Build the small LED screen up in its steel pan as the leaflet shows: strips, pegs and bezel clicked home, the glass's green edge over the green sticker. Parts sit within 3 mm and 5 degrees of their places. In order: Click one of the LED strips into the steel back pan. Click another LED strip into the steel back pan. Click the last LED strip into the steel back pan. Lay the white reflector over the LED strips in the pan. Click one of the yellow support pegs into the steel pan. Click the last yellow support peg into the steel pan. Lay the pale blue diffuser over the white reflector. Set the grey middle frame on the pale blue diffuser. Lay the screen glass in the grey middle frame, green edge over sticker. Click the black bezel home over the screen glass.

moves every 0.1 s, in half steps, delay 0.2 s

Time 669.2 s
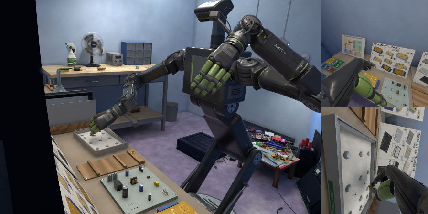C516 R425613519431567528463501407000t515537624i516555625m507545564r490541558l478541552e464565603 L529528420447584514524499597096t515512623i521394624m504394625r487393622l472396602e623532426

R498510499
R501514498
R500510500
R502508501
R501506503
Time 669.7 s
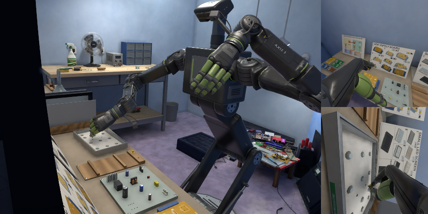C516 R424615519432567528463501407000t515537624i516555625m507545564r490541558l478541552e464566603 L529528420447584514524499597096t515512623i521394624m504394625r487393622l472396602e623532426

R501504503
R499502502
R502502501r500501499
R502504501t499500501i499500501m500499510r500499508l500498507
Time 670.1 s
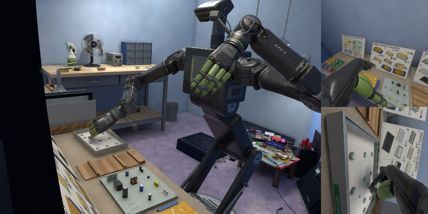C516 R424617519432567528463501407000t516540623i517552624m507544564r490541558l478541552e465567603 L529528420447584514524499597096t515512623i521394624m504394625r487393622l472396602e623532426

R501504503i500499501
Rt499501501r500499507
R499502502t500503501
R499502502t500501500i500498500
